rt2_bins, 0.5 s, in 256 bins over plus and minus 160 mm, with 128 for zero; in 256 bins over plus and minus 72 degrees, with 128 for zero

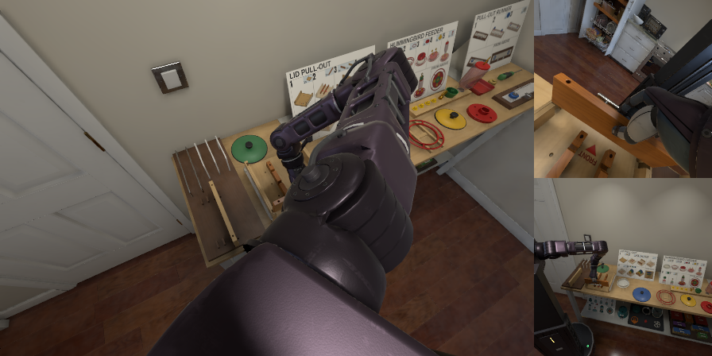R 166 -398 125, -8 -12 -99, -88 48 1, 9, tips 13 29 104, 20 50 105, 5 50 105, -9 36 47, -18 35 42. Base. Head -56 59. Camera 88 -60 741, 29 -42 -86, -83 -56 0

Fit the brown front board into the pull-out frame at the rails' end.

0 123 130 126 121 114 127 255 128 128 128 128 128 128 128 128 128 128 128 128 128 128 128 128 128 128 128 128
